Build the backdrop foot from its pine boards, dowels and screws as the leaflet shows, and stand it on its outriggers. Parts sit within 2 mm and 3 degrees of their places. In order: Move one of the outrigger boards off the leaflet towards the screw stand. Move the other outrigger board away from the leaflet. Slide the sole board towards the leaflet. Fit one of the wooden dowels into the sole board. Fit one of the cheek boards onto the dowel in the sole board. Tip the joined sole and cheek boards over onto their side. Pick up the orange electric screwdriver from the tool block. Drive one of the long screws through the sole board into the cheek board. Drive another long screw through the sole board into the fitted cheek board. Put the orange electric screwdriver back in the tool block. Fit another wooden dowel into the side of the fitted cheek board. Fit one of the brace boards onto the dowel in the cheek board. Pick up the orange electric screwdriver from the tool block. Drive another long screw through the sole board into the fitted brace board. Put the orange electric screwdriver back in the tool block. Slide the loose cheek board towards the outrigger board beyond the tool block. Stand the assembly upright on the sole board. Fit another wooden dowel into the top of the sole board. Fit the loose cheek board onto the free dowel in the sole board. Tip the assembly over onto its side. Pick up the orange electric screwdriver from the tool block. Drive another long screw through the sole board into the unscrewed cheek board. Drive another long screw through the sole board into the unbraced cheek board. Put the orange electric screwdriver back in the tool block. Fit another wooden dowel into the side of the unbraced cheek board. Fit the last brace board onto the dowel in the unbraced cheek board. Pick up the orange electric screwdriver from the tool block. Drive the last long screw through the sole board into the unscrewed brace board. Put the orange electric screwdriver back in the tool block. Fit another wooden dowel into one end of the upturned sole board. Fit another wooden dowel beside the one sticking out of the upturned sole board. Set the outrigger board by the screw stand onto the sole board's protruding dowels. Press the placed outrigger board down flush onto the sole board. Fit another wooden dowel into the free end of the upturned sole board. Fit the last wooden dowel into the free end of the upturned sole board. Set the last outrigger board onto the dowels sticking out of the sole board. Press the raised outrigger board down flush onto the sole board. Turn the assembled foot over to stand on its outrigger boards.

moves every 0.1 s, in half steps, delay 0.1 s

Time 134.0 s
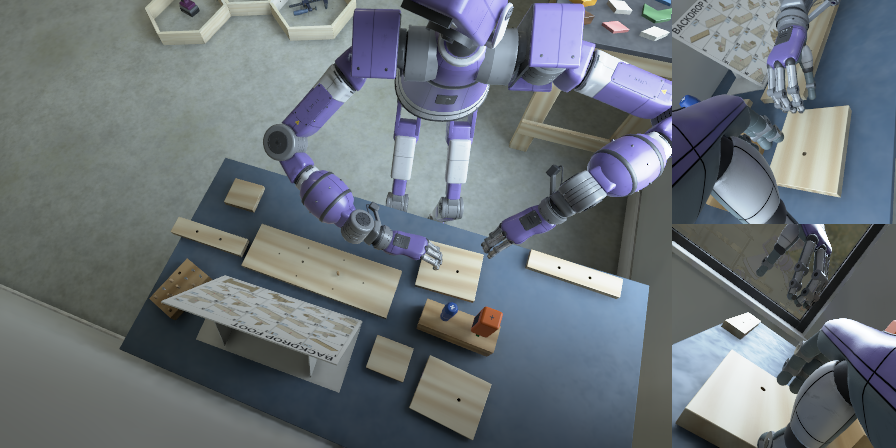C565 R541786352547587484582450472047t515515625i521578626m504578625r488578622e451738418 L590765356499600500596501528096t515512623i521395625m504394625r487393621e675706401

Rt501513498i500492499m500495499 L519552472499552498500
Rt500501500i500501500m500499500 L513546445500548500500e460526442
Rm500501501 L510544424500544500500
L506542419499538498500
Rt500497500 L503544439499526498500
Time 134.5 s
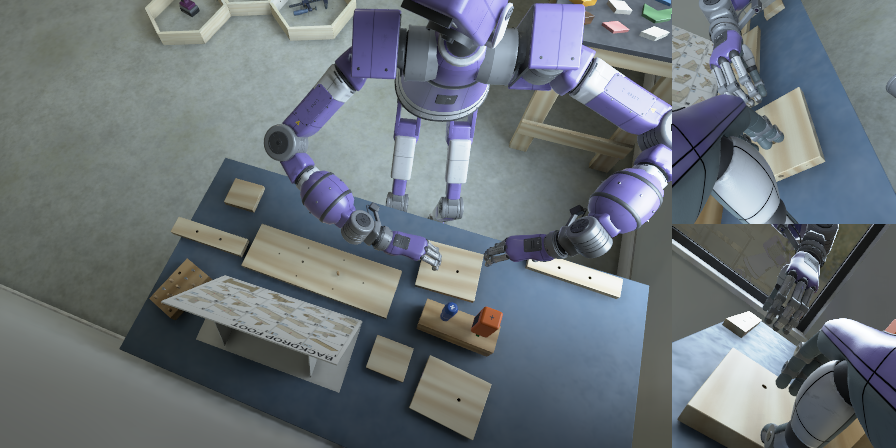C565 R541787352547587484582450472040t515520624i521575625m504575625r488577622e451738418 L595779346499600500598501481096t515512623i521395625m504394625r487393621e666713390

L502548460499516498500
L502540483499508498500
L501526494
L502514499
hold
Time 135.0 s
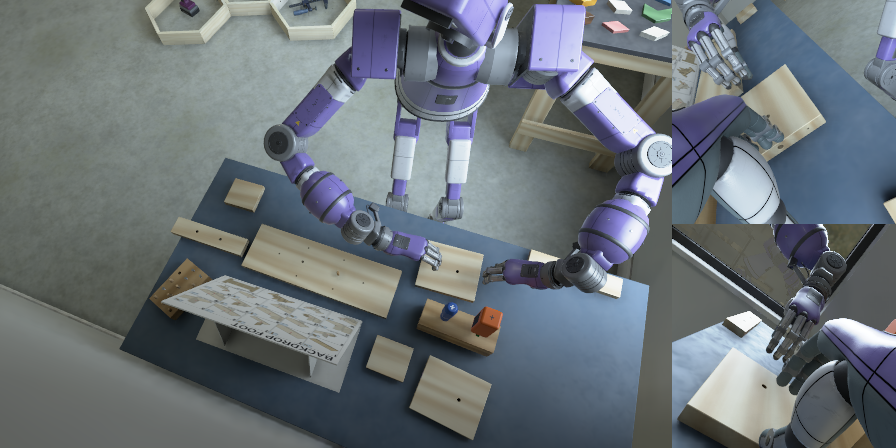C565 R541787352547587484582450472044t515517624i521576626m504576626r488577622e451738418 L595789336500600501594500467096t515512623i521395625m504394625r487393621e657720382

hold
hold
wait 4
R500506500 L500504500
R500512500 L500510500
R500522500 L498520501
